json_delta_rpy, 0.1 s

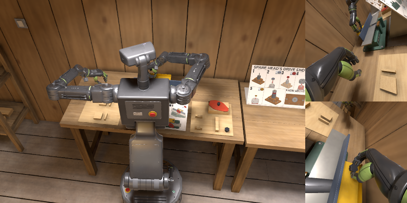R 503 -2 146, 2 -2 -100, 38 93 -2, 25, tips 15 25 124, 24 66 125, 7 65 126, -10 43 56, -22 41 51. L 402 352 167, 13 -23 -97, -48 84 -26, 24, tips 15 -27 124, 21 -66 126, 5 -66 125, -13 -67 121, -27 -68 110. Base. Camera -1079 -141 1501, 69 6 -72, 5 -100 -3

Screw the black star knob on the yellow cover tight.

{"right": {"position": {"x": -1.1, "y": -0.9, "z": -0.1}, "rotation": {"roll": -0.5, "pitch": 0.2, "yaw": -6.4}, "grip": 0.11}}
